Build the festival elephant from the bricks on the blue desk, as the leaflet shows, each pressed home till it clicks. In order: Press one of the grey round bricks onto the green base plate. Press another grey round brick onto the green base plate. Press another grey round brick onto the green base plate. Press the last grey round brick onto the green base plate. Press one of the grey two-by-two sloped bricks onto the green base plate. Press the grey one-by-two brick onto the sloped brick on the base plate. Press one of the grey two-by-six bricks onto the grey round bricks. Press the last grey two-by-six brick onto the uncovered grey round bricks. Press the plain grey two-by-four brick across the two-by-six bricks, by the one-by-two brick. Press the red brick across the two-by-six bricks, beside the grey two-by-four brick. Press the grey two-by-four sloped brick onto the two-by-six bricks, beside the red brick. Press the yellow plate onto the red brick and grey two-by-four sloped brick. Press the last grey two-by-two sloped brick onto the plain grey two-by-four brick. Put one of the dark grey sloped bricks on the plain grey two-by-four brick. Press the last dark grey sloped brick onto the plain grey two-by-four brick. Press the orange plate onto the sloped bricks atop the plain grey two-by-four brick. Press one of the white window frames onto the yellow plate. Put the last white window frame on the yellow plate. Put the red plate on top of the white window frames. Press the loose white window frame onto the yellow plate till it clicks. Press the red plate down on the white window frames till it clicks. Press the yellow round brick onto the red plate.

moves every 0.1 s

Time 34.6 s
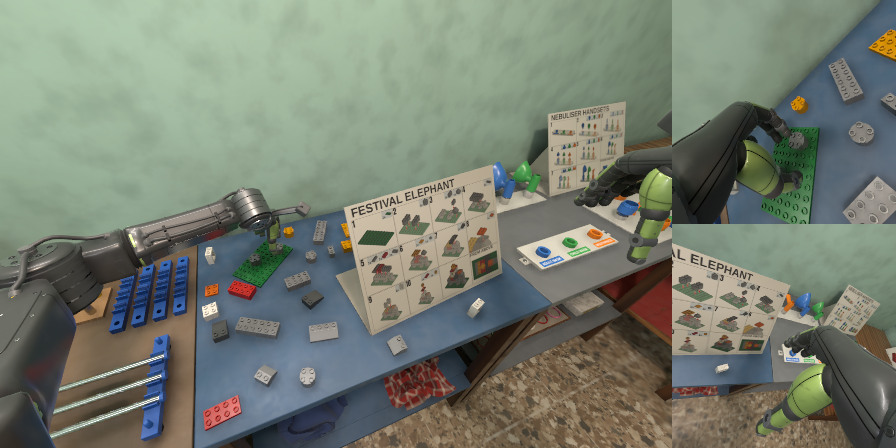C540 R594561321500600500517500599096t515488623i521606624m504606625r487607622l472604602e630553245 L458630382500600500512500401046t515484624i524422625m507423625r490460566l479461560e403575306

L518496501500518500500
L517497501500518500500
L516498501500518499500
L517498501500518499500
L517498501501518500500
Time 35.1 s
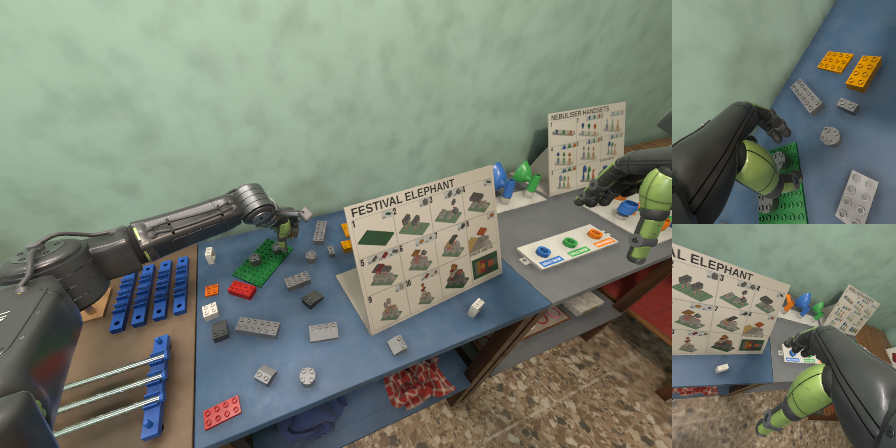C540 R594561321500600500517500599096t515488623i521606624m504606625r487607622l472604602e630553245 L468630383500600500478500402046t515484624i524422625m507423625r490460566l479461560e405575307

L517498500501518500500e506496505
L517499500500518500500
L517499501500518500500
L517500501500518500500
L515503500500516500500
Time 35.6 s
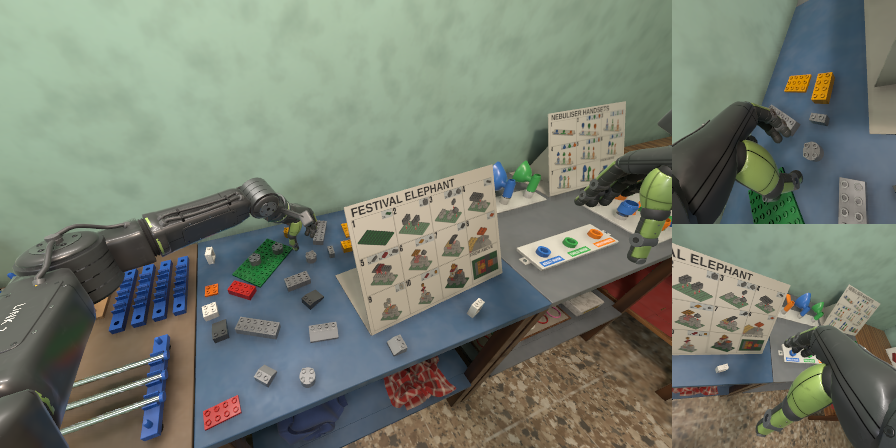C540 R594561321500600500517500599096t515488623i521606624m504606625r487607622l472604602e630553245 L477630383500600500447500415046t515484624i524422625m507423625r490460566l479461560e409574310

L513506500500514500500
L509510499500510500500
L505512499500506499500
L502509499
hold
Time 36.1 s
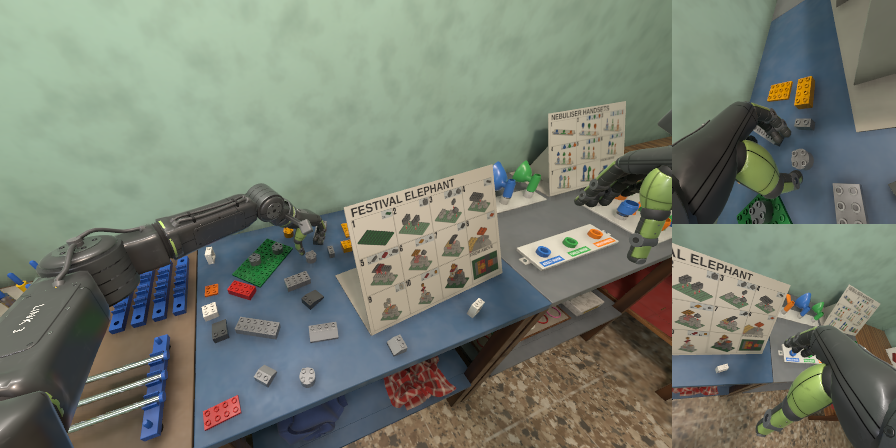C540 R593561321500600500517500599096t515488623i521606624m504606625r487607622l472604602e630553245 L481635383500600499436500423046t515484624i524422625m507423625r490460566l479461560e413577311

L499498499501500500500
hold
hold
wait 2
L499499500
hold
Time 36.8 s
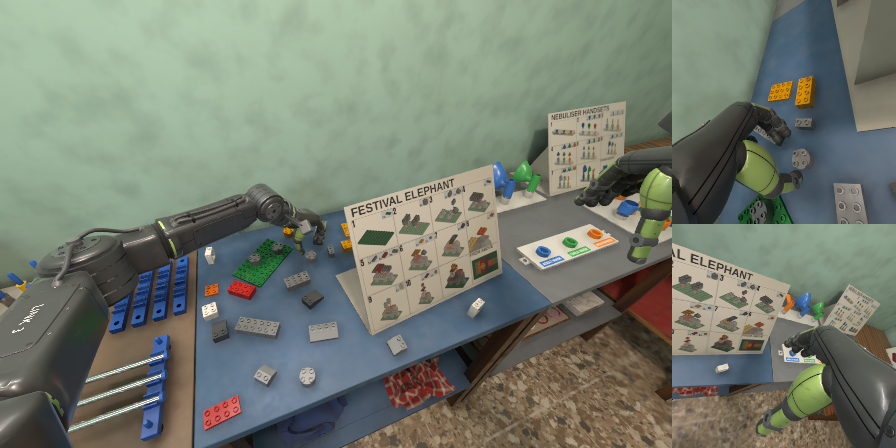C540 R594561321500600500517500599096t515488623i521606624m504606625r487607622l472604602e630553245 L481635384500600500436500423046t515484624i524422625m507423625r490460566l479461560e413576311

hold
L499499499
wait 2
L499506499
L498514500
L498518499
L499518499
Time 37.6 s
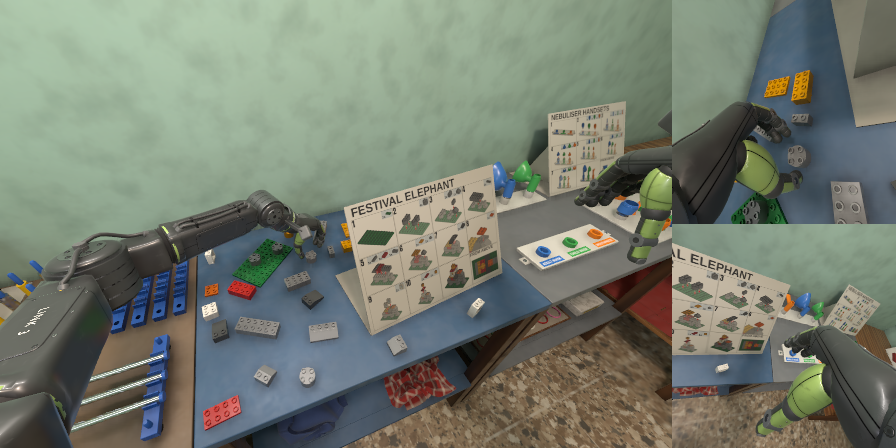C540 R594561321500600500517500599096t515488623i521606624m504606625r487607622l472604602e630553245 L480640384500600500436500423046t515484624i524422625m507423625r490460566l479461560e414579311

L500513499500500500500
L500509499
L499505499
L499503499
hold
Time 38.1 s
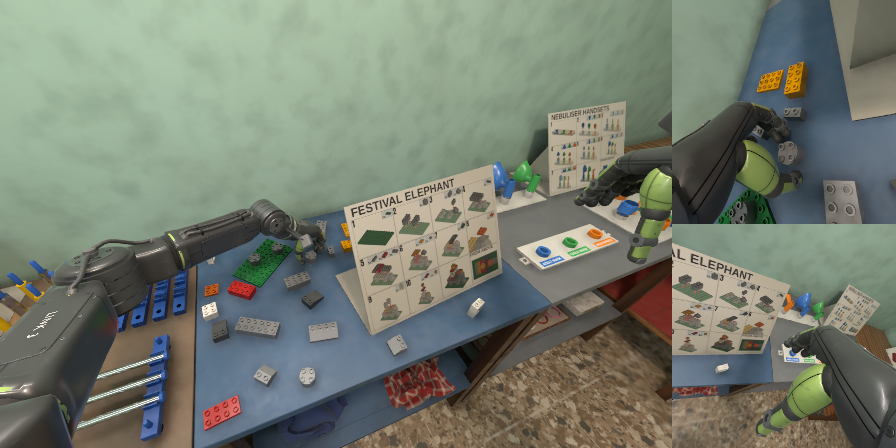C540 R593561321500600500517500599096t515488623i521606624m504606625r487607622l472604602e630553245 L480645384500600500436500423046t515484624i524422625m507423625r490460566l479461560e415581310

hold
hold
Lt500488500i500512500m500511500
hold
Lt500499500i500501500m500501500
Lt501492498i499502499m499503499r500500499l500499499
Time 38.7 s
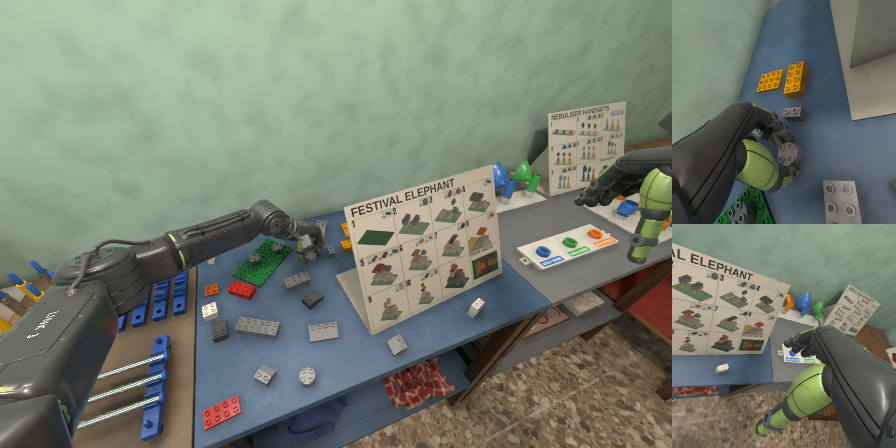C540 R594561321500600500517500599096t515488623i521606624m504606625r487607622l472604602e630553245 L480645384500600500436500423029t515475624i524431625m507431625r490460566l479461560e415581310

Lt501482495i499508498m499508497r500500497l500500498
Lt503471491i498515497m499514496l501500497
Lt502473490i498514496m500514495r500500497l501500497
Lt502474491i498514496r500500497
L499494499t502477492i498513496m500512496r500500497l500500498
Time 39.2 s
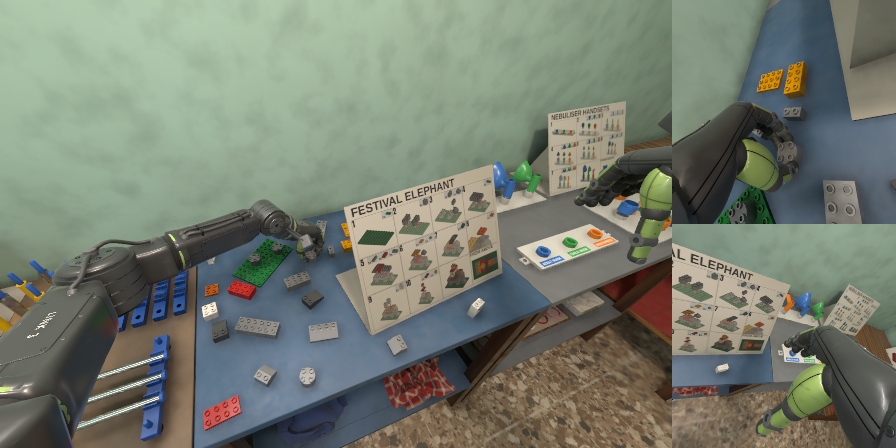C540 R594561321500600500517500599096t515488623i521606624m504606625r487607622l472604602e630553245 L480645384500600500436500423024t515471623i524432625m506432625r490460562l479461556e415581310

L499484499t502479493i499512497m500511496r500500497l500500498e497489502
L494474501500497500500t502481494i499510497m500510497r500500497l500499498
L486470505500492500500t502483495i499509498m500509497l500499498
L477474507500488500500t501485496i498508498m500508498r500499498l500499498
L470482510500484500500t501486496i498507498l500499498
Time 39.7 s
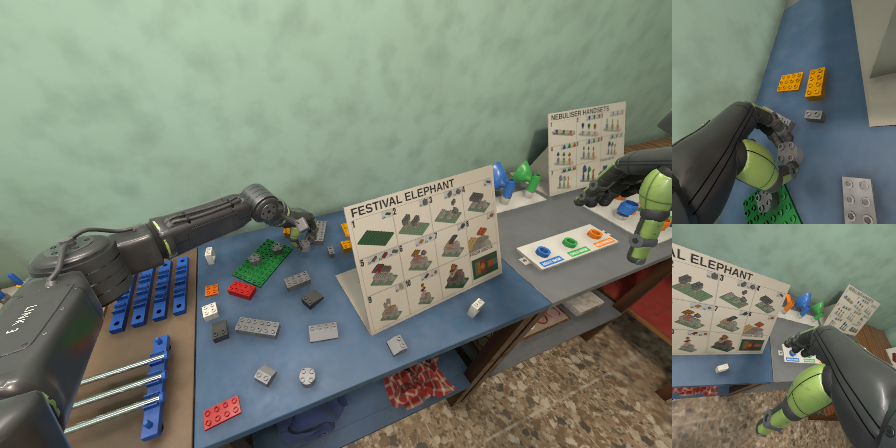C540 R593561321500600500517500599096t515488623i521606624m504606625r487607622l472604602e630553245 L475634386500600500445500417024t515472624i524432625m506432625r491460558l479460553e411575310

L466489511500482500500t501487497m500507498
L466492511500481500500t501487497r499499499l500499499
L466492511500481500500i499506499m500506498l500499499
L466493511500481500500r499499499
L467498511500482500500t501487497r500498499
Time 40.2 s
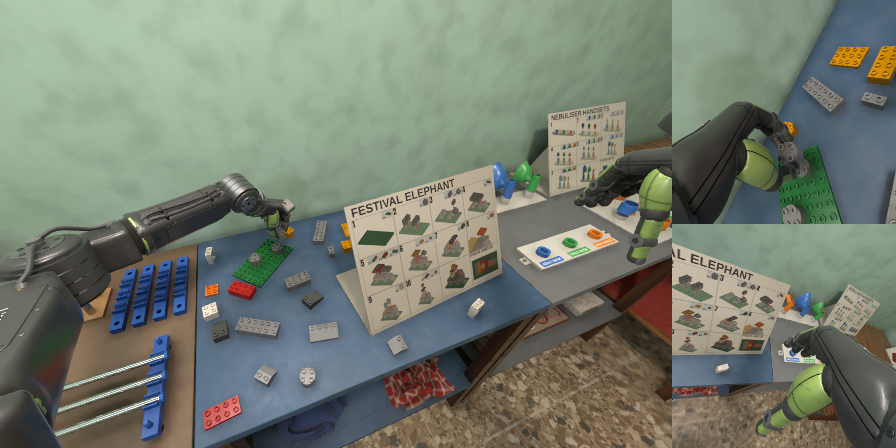C540 R594561321500600500517500599096t515488623i521606624m504606625r487607622l472604602e630553245 L457630392500600500477500403025t515472624i523432625m506432625r490459556l478458551e405573308

L472507509500484500500t501488497
L480514506500489500500t501489497
L489517502500494501500i500505498m500505498e503504501
L496513500t501490497
L500505500i499505499
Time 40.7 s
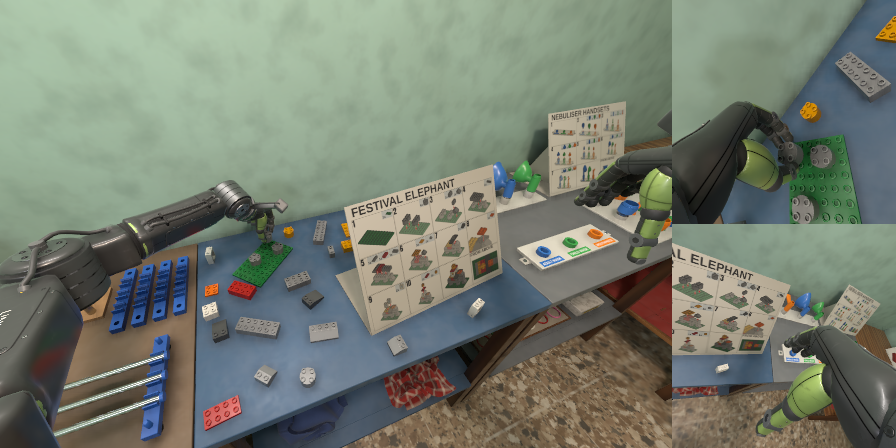C540 R594561321500600500517500599096t515488623i521606624m504606625r487607622l472604602e630553245 L448636395500600500494500400025t515472624i524432625m506432625r490457556l478458551e406575307

Lt501488497i499506499m500506498
Lt501485496i499507499m500507498
Lt502484495i499508498m500508497
L499499498500499499500
L499499496500497497500t501485496
